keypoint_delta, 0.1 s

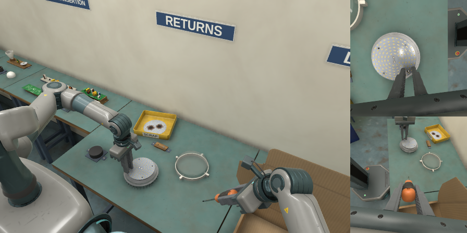R 151 696 461, -39 82 42, 74 0 68, 32. L -220 910 752, 0 100 0, -50 0 -86, 19. Base. Camera 968, -1 63 78, 100 1 0

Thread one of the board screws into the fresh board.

R500500500524500522476499478 L499501499527500497478500507 B500500500
